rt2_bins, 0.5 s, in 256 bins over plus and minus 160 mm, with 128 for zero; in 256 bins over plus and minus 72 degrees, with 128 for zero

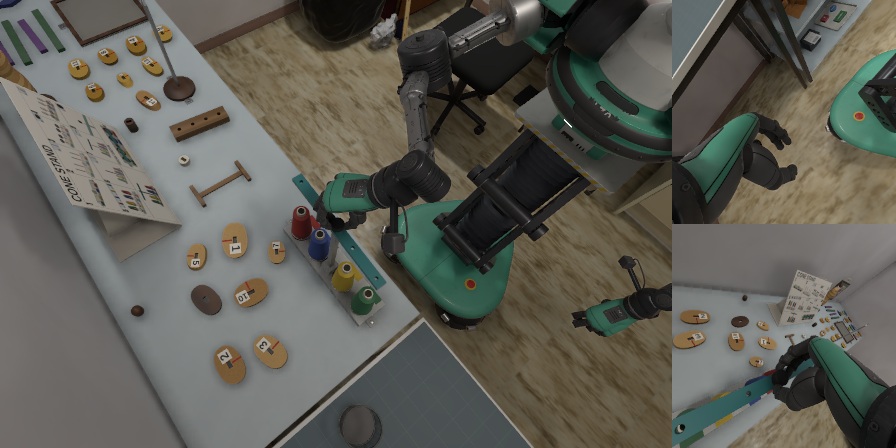R 613 -154 1057, 0 0 -100, 61 -80 0, 18, tips 14 31 124, 24 64 126, 5 63 125, -10 43 56, -22 42 51. L 118 364 716, -33 7 -94, -91 24 33, 30, tips 15 -24 124, 24 -69 125, 7 -69 126, -10 -40 66, -22 -39 59. Base. Camera 835 40 1698, -31 -28 -91, -78 62 7

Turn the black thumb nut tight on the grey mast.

0 129 128 128 129 129 183 192 126 114 132 129 138 130 128 135 130 128 128 128 128 128 128 128 128 128 128 128 128 173 128 128 128 128 128 128 128 128 128 128 128 128 128 128 128 128 128 128
